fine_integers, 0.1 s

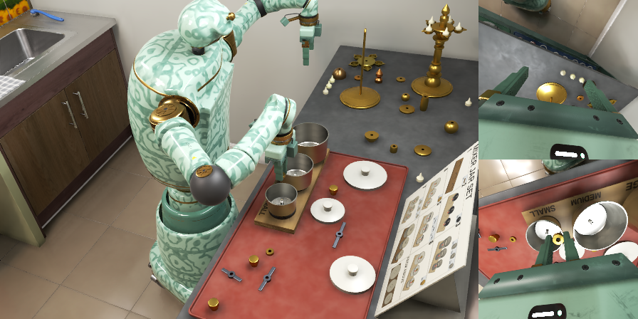R 398 -223 136, -1 -1 -100, 18 98 -2, 21. L 385 384 187, 0 0 -100, 0 100 0, 110. Base. Camera 628 -1250 1061, -25 73 -63, 96 25 -9
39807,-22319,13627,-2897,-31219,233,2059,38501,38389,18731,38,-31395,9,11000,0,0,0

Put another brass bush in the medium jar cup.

41401,-17467,13181,-2905,-31257,103,0,38500,38394,18733,38,-31397,32,11000,-11,-8,0
